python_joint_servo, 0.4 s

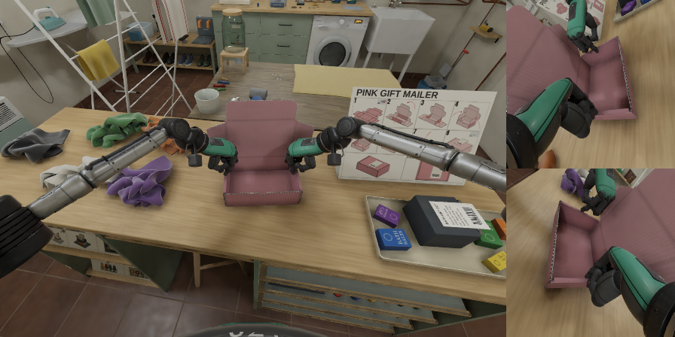R joints 68 42 -83 76 103 -45 -45, 542 -132 72, 1 3 -100, 41 91 4, 0, tips 21 44 81, 17 51 125, 6 44 74, -10 41 66, -23 39 60. L joints 51 34 -58 81 78 -56 -34, 533 80 80, 2 -4 -100, -43 90 -4, 0, tips 21 -44 80, 19 -38 120, 6 -44 75, -10 -40 66, -23 -39 60. Torso joints 365. Base. Head 0 46. Camera 90 0 572, 68 0 -73, 0 -100 0
right.servo_j([1.179, 0.740, -1.454, 1.329, 1.792, -0.793, -0.790])
right.gripper.move(0.000)
right.move_thumb(0.021, 0.044, 0.081)
right.move_index(0.017, 0.051, 0.125)
right.move_middle(0.006, 0.044, 0.074)
right.move_ring(-0.010, 0.041, 0.066)
right.move_little(-0.023, 0.039, 0.060)
left.servo_j([0.896, 0.599, -1.021, 1.407, 1.362, -0.976, -0.591])
left.gripper.move(0.000)
left.move_thumb(0.021, -0.044, 0.080)
left.move_index(0.019, -0.038, 0.120)
left.move_middle(0.006, -0.044, 0.075)
left.move_ring(-0.010, -0.040, 0.066)
left.move_little(-0.023, -0.039, 0.060)
torso.move(0.365)
base.move(0.000, 0.000, 0.000)
head.move(0.001, 0.798)

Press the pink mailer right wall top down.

right.servo_j([1.181, 0.741, -1.452, 1.325, 1.795, -0.799, -0.793])
right.move_index(0.018, 0.046, 0.124)
right.move_middle(0.006, 0.044, 0.075)
right.move_little(-0.023, 0.039, 0.059)
left.servo_j([0.889, 0.592, -1.025, 1.390, 1.361, -0.968, -0.604])
left.move_index(0.016, -0.048, 0.124)
left.move_ring(-0.010, -0.040, 0.067)
base.move(0.000, 0.000, -0.001)
head.move(0.003, 0.797)
